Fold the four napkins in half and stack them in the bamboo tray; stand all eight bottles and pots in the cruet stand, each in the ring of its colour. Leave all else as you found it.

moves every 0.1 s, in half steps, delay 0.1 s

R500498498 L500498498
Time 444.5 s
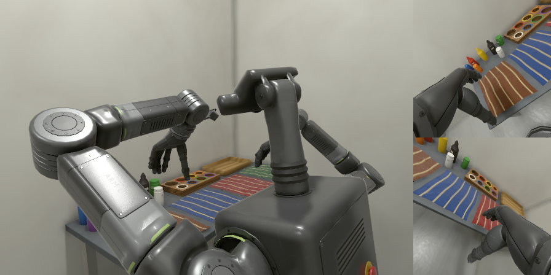C509 R559570495500600500429500570096t515488623i521606624m504606625r487607622l472604602e631573457 L472553430500600500571500430096t515512623i521394624m504394625r487393622l472396602e437517353

hold
L500500498
R498500496e505496494 Le500492500
Re507490491 L498500496e500486498
Re511486487 L498498496e500480496
Re511486485 Le500482498
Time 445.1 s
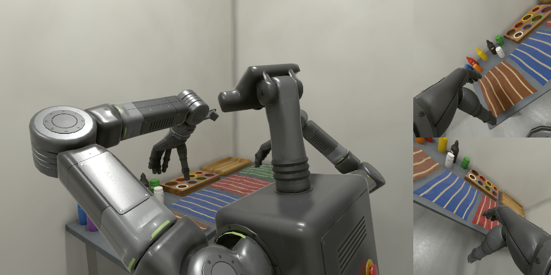C509 R559570495500600500429500570096t515488623i521606624m504606625r487607622l472604602e632571456 L472553430500600500571500430096t515512623i521394624m504394625r487393622l472396602e436514353

R500500498e511482485 Le502478498
Re514480483 Le504474496
Re514478483 L500502498e504474498
Re512478481 Le502476498
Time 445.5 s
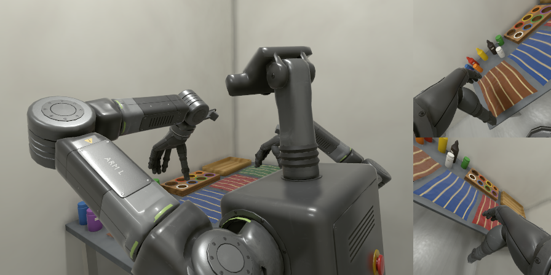C509 R559570495500600500429500570096t515488623i521606624m504606625r487607622l472604602e635567453 L472554430500600500571500430096t515512623i521394624m504394625r487393622l472396602e437510352

Re512476481 Le502472498
Re512474481 Le502472498
Re512474481 Le502472500
Re512472481 Le502472500
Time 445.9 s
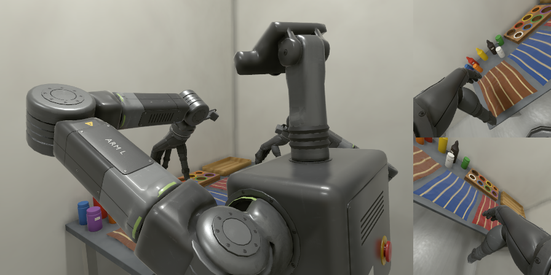C509 R559570495500600500429500570096t515488623i521606624m504606625r487607622l472604602e637562449 L472554430500600500571500430096t515512623i521394624m504394625r487393622l472396602e437505351

Re512472481 L498498498e504470500
R500498498e510472481 Le504472502
Re510472481 L500498498e504472502
Re510470483 Le504472504
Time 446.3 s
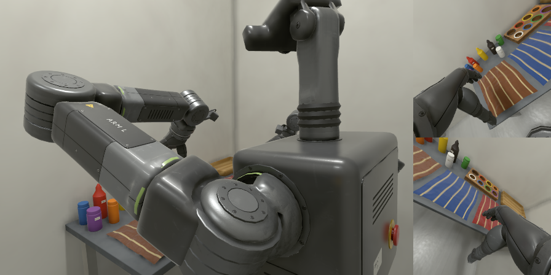C509 R560570495500600500429500570096t515488623i521606624m504606625r487607622l472604602e639556446 L472554430500600500571500430096t515512623i521394624m504394625r487393622l472396602e438499351

R498498498e510470483 Le504474504
Re507472485 L498498498e502476504
Re505478488 Le502480502
Re503486492 L498498498e502486502
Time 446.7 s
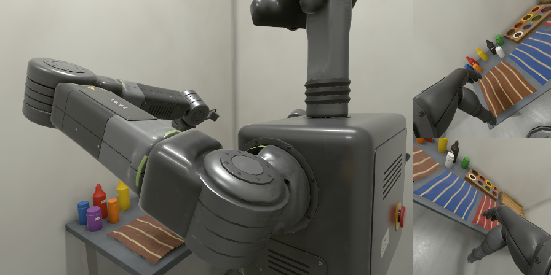C509 R559570495500600500429500570096t515488623i521606624m504606625r487607622l472604602e640550443 L472554430500600500571500430096t515512623i521394624m504394625r487393622l472396602e438494352

R500496498 L498496498e502490502
hold
hold
R498498498
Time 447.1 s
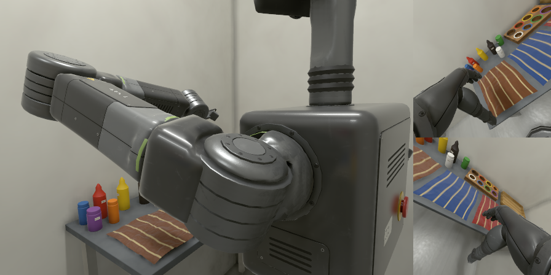C509 R560570495500600500429500570096t515488623i521606624m504606625r487607622l472604602e641549442 L472553430500600500571500430096t515512623i521394624m504394625r487393622l472396602e438493352

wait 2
L500498498
hold
Re492516499
Re480540500
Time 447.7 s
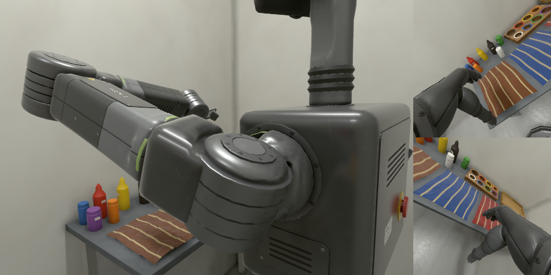C509 R560570495500600500429500570096t515488623i521606624m504606625r487607622l472604602e640549442 L472553430500600500571500430096t515512623i521394624m504394625r487393622l472396602e438493352

Re468560499 L498498498
Re458570500
Re452570502
Re446570501
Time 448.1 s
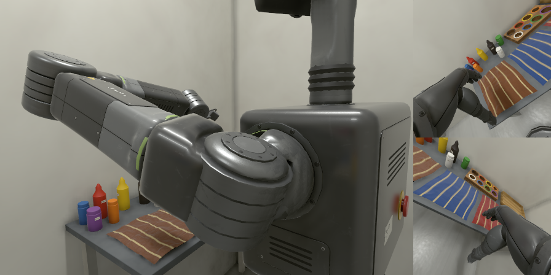C509 R560570495500600500429500570096t515488623i521606624m504606625r487607622l472604602e633562443 L472553430500600500571500430096t515512623i521394624m504394625r487393622l472396602e438493352

Re438568503
Re432564502
Re428560502
Re446540501
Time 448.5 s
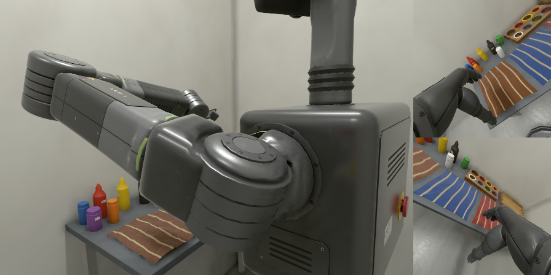C509 R559570495500600500429500570096t515488623i521606624m504606625r487607622l472604602e620574443 L472553430500600500571500430096t515512623i521394624m504394625r487393622l472396602e438493352

hold
hold
hold
R479496492t500502500i500499500r500499500l500499501e505490506 L490498495t500498500i500501500m500501500r500502500l500501501
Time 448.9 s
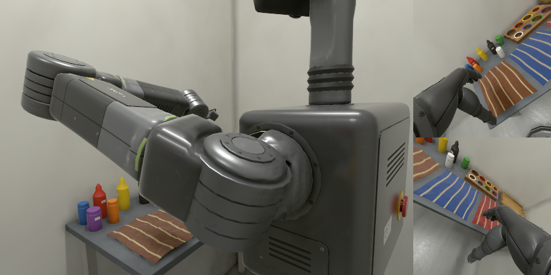C509 R559570495500600500429500570096t515488623i521606624m504606625r487607622l472604602e617577443 L472553430500600500571500430096t515512623i521394624m504394625r487393622l472396602e438493352

R453498488500498500500t500508502i500496501m500498500r500496500l500497502e509478515 L479500492502498500500t500493502i500504501m500502500r500505500l500503502
R421498481500498502500t500503501m500495500r500496500e492478527 L463502491502498498500t500497501m500504500r500504500
R404500476498496502500t500511502i500493502m500497500r500494500l500496502e467486533 L455506490502496498500t500496501i500505501m500503500l500501500
R394502473498496502500t500502500i500496500r500498500l500499500 L451510490502496496500t500497500m500505500r500503500l500503502
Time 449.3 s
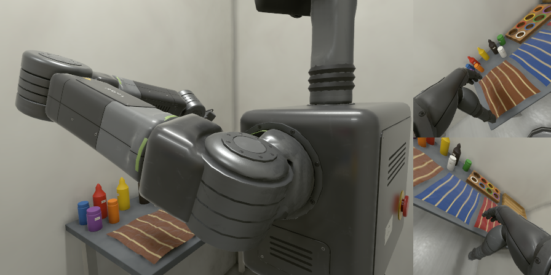C509 R549570493499600499428500570095t515493624i521602625m504603625r488603622l472602604e615573448 L467554429500600501572500430095t515508624i521398625m504397625r488398622l472398604e435494348

R394502473498496504500t500503500i500495500m500495500r500495500l500497501 L453512490t500496501m500501500r500506500l500504502
R398506473t500500499r500496500l500501500 L457516490502496498500t500485502i500508501m500504500
R402506473498496504500t500503500i500496500m500495500r500495500l500496502 L459518492504496498500t500497500i500504500m500504500l500503501
R404508474t500503500i500496500m500495500r500495500l501495503 L460522493504496498500m500505500r500504500
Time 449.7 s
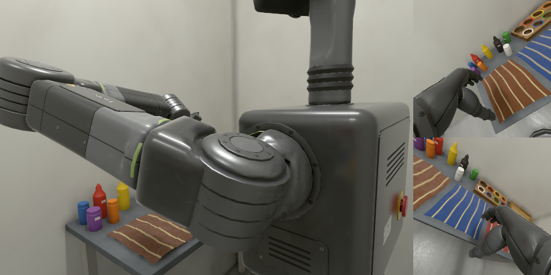C509 R527571487498600497426500567083t515498625i521595626m504598625r488596622l472599605e602573453 L457557427502600503574500433078t515497626i521406626m504402625r488403622l472403606e431498343

R408510474498496504500t500504500i500496500m500495500r500495500l501494503 L460524493502496498500t500504498i500501499m500505500r500505500l500503501
R410512472i500496500m500495500r500495500l500495502 L462526495502496498500t500500499i500503499m500505500r500505500l500504502
R414512474498496504500t500503500i500496500m500495500r500495500l500497501 L466530497502496498500t500495500i500504500m500505500r500505500l500506503
R416514475t500503500i500496500m500495500r500495500l500495501 L468532497i500505500m500505500r500505500
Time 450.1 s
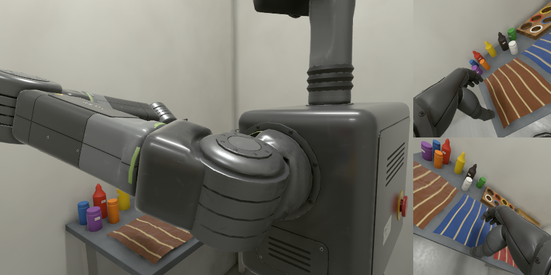C509 R511574483497600496425500566074t515502625i521590626m504592625r488591622l473591608e588575455 L451562427503600504575500434077t515500624i521408625m504407625r488408622l472407608e429502339

R418516475498496502500t500503500i500496500m500495500r500495500l500496500 L470536497502498498500t500493500i500506500m500505500r500505500l501506501
R420518473498496502500t500503500i500496500m500495500r500495500l499498500 L472536498504496498500t500497500m500505500r500505500l501505500e493518491
R422518473498496504500t500506500i500496500m500495500r500495500l499501499 L474540500t500495500i500505500m500505500r500505500l500504500
R426520474t500504500i500496500m500495500r500495500l499503498 L476540502504496498500i500505500m500505500r500505500l500503500
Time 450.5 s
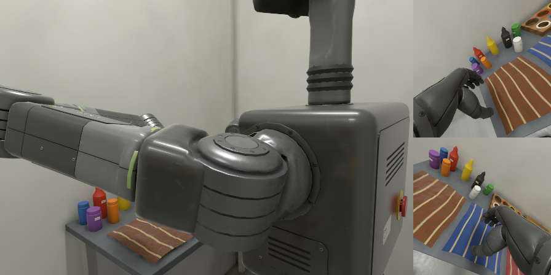C509 R495577478496600494423501564065t515505625i521585626m504586625r488584622l473583611e576577453 L445570427505600506577500436065t515494625i521414625m504413625r488415622l473415609e427506338

R428524476500498504500t500503500i500495500m500495500r500496500l499503498 L478546504i500505500m500505500r500505500l500503500
R430536476500498502500t500503500i500495500m500495500l499504498 L480556504t500497500i500504500m500505500
R434548476t500504500i500496500m500496500r500498500l499508498 L480570504t500497500i500503500m500505500r500503500l500502500
R442556479t500504500 L484578505t500496500e499544512
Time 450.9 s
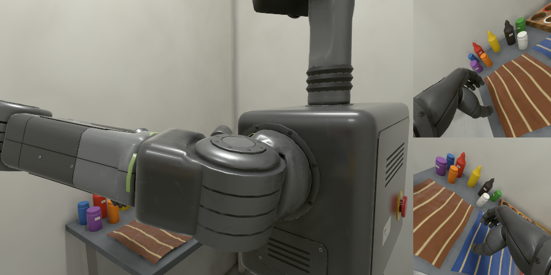C509 R479585473495600493422500563053t515511625i521579626m504579625r488580622l473584611e566579450 L440581428505600507578500437054t515489625i521421625m504420625r488421622l473418609e426513338

R453558482t500504500 L488576505t500496500i500502500l500501500e503540516
R467548485t500501500i500498500m500499500r500499500 L494560505t500496500l500501500
R477532488t500508499i500495499m500497499 L496544502t500495499i500504500m500502500
R489518493t500501500i500499500m500499500l500495500 L498524500t500498500i501500500m500501500
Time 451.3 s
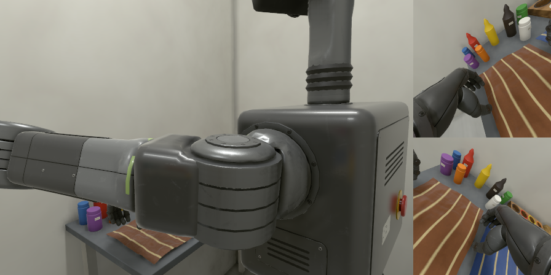C509 R472595470495600493422500563047t515515625i521576625m504577625r488579622l472590609e563581446 L438594429505600507578500437047t515484625i521423625m504422625r488422622l473420609e426520340

Rt500501500i500501500l500492501 Li500499500
Lm500499500
Rm500501500l500497500
Ri500501500l500498500
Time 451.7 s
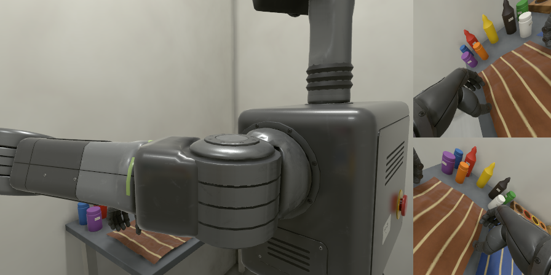C509 R471596470494600493422500563046t515516625i521577625m504578625r488578622l472581610e563582445 L438596429505600507578500437046t515484625i521422625m504422625r488422622l473420609e426521340

Rl500498499
hold
R502494498l500499500 L502496496
hold
L502496498
hold
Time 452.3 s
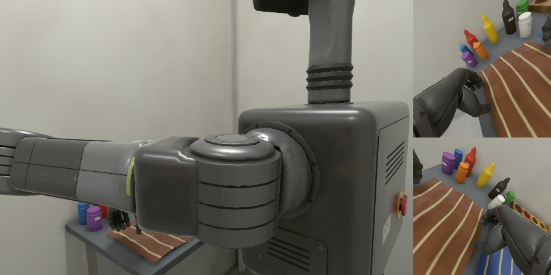C509 R471595470494600493422500563047t515516625i521578625m504578625r488578622l472580609e563581445 L438595429505600507578500437046t515484625i521422625m504422625r488422622l473420609e426521340

hold
R502504498 L502504498
R502512498 L502510498
R502522498 L502522498
R500528498502500502500 L502528500502500502500
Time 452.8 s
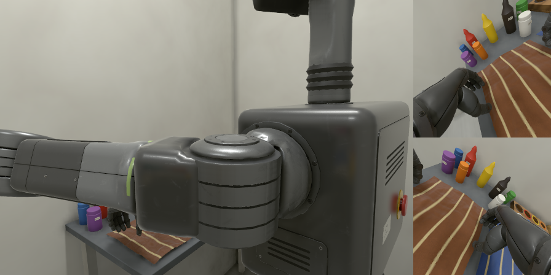C509 R471597470494600493422500563047t515516625i521578625m504578625r488578622l472580609e563582445 L438598429505600507578500437046t515484625i521422625m504422625r488422622l473420609e426522341

R500532498 L502532500
R502532498502500502500 L502532500502500502500
R502530498 L502530500e503514508
R502526498502500502500 L502526498502500502500
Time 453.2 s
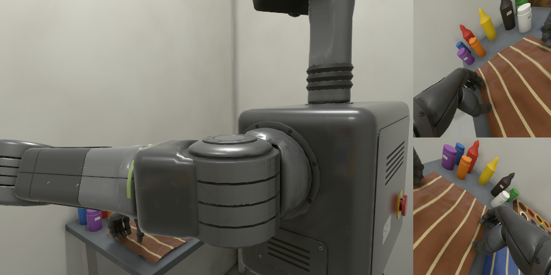C509 R471605470493600494422498563047t515516625i521578625m504578625r488578622l472580609e566585443 L438605430504600508578502437046t515484625i521422625m504422625r488422622l473420609e427526342

R500518498 L502518500
R500512498 L500512498
hold
hold
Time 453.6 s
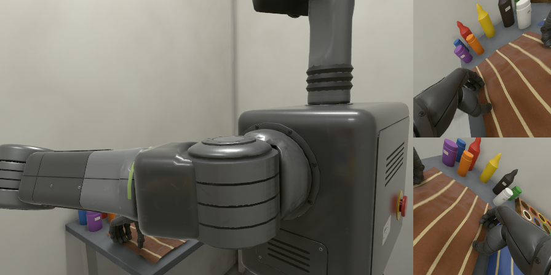C509 R471607470492600495422497563047t515516625i521578625m504578625r488578622l472580609e566586442 L438607430503600508578503437046t515484625i521422625m504422625r488422622l473420609e427528343

hold
Lt499501499
hold
R502500500 L502502498
R502502498 L502502498t499501500
R502504498 L502504498
Rt499499500
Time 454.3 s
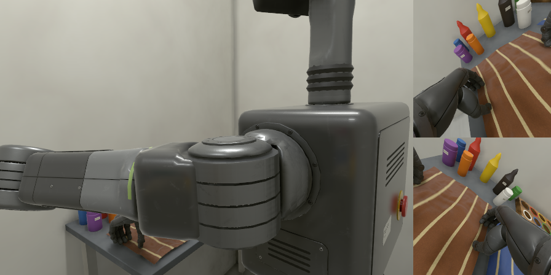C509 R471607470492600495422497563046t515516624i521578625m504578625r488578622l472580609e566586442 L438607430503600508578503437047t515484624i521422625m504422625r488422622l473420609e427528343

hold
Lt499501501
hold
Rt500502500i500497500m500497500r500497500l500498500 Lt499498501i500503500m500503500r500503500l500502500
Rt500506500m500499500r500494500l500495500 Lt500495500m500502500r500506500l500506500
Rt501516497i500492499m500496499l500495500 Lt501483497i500509499m500505499r500506500l500506500
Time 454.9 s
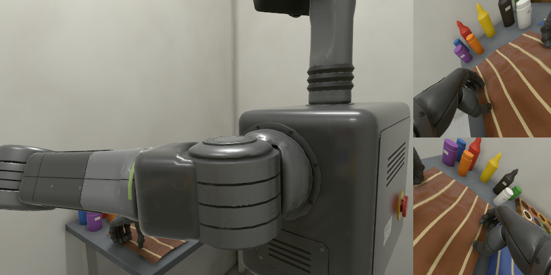C509 R471607470493600495422497563045t515516624i521576625m504577625r488577622l472579609e566586442 L438607430504600508578502437045t515483625i521424625m504424625r488423622l473421609e427528343

Rt502526494i500488498m500494499r500496500l500496500 Lt502472493i500513497m500507498r500505500l500505500
Rt502523495m500494499r500497500l500496500 L498504500t502477495i500510498m500506499r500504500l500504500
Rt499489502i500505501m500500501r500503500l500502500 Lt501492498i500505500m500505500r500505500l500505500
Lt499520504i500490502m499496502r500496500l500496500
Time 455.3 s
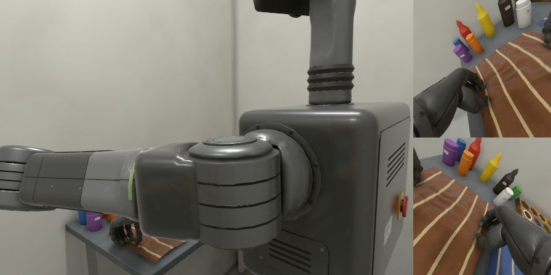C509 R471607470492600495422497563014t517539620i521565624m504573624r488571622l472573609e566586442 L438608430503600508578503437012t517460620i521436623m504430624r488430622l472428609e427528343

Rt499486503i500505501m500499501r499500500l500501500 Lt498518505i500493502m499497502r500497500l500497500
Rt500495501m499499501r500498500 Li500495501
Rt500501500m500500501r500495500l500496500 Lt499506501m500498502
Rt500506500i500497500m500499500r500495500l501495500 Lt499506501
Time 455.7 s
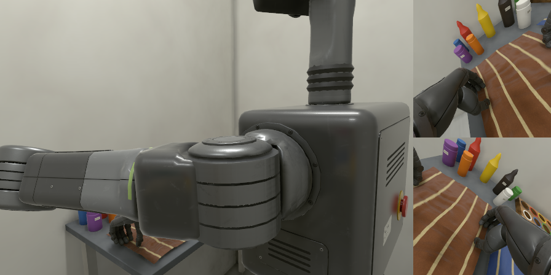C509 R471607470492600495422497563034t515524624i521572625m504573625r487573622l472575609e567586442 L438607430503600509578503437029t516473624i521429625m504429625r488427622l472426609e427528343

Rt500508499i500496500 Lt499507501
Rt501516497i500492499m500496499 Lt500501500m500500501r500505500l500505500
Rt502523492i500488497m500492498r500498500l500498500 Lt500493499i500504500m500502500r500506500l500506500
Rt502517494r500497500l500497500 Lt501485497i500508499m500504499
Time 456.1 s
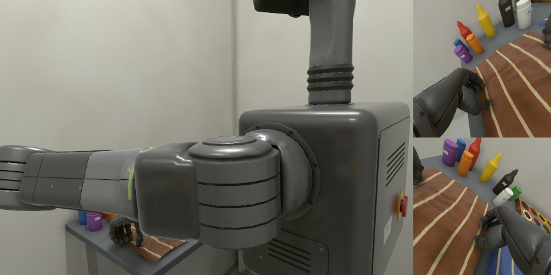C509 R471607470492600495422497563012t516540621i521563624m504571624r487568622l473570609e567586442 L438607430503600509578503437030t515475624i521430625m504430625r488431622l472430609e427528343

R502502498t499485504i500505502m500496501r500501500l500501500 Lt502479494i500511497m500506498r500503500l500503500
Rt498482507i500506503r500499500l500499500 Lt503475490i500514495m500510497r500503500l500503500
Rm500498501 Lt502483493i500510497r500504500l500504500
Rm500498501 Lt500493498i500505499m500506499
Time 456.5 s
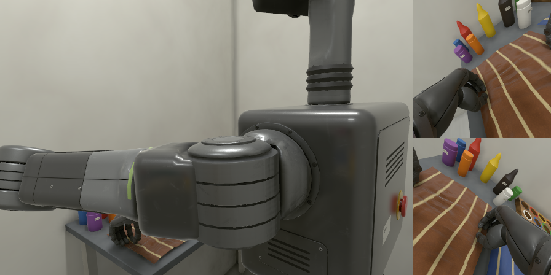C509 R471607470492600495422497563019t516532624i521566626m504567625r487567622l473569610e567586442 L438608430503600508578503437000t517452617i521442622m504436623r488435622l472433609e427529343

Rt499495501m500497501 Lt498518507i500492503m500496502r499500500l500499500
Rt499499500i500497499m500495500r500497500l500497500 Lt498510505i500497502m500497502r500504500l500502500
Rt500503499m500499499r500494500l500494500 Lt500500501i500502500m500500501l500503500
Rt501513496i500493498m500497498 Lt501491498
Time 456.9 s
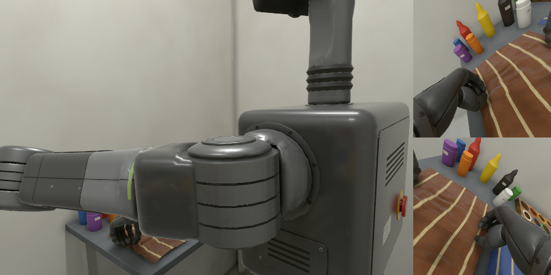C509 R471607470492600495422497563019t515531624i521563625m504567625r487563622l472565610e566586442 L438608430503600508578503437006t516459622i521439624m504438623r488438622l472436609e427528343

Rt502519494i500491497m500495498 Li500505499m500501501r500502500l500502500
Rt503525490i499487496m500492498 Lt501488495i499507498m500504500r500502500l500502500
Rt503521490i499489496m500492498 Lt498511504i500496502m500499502
Rt499487505i500505502m500501501r500499500l500499500 Li500499502m500502502
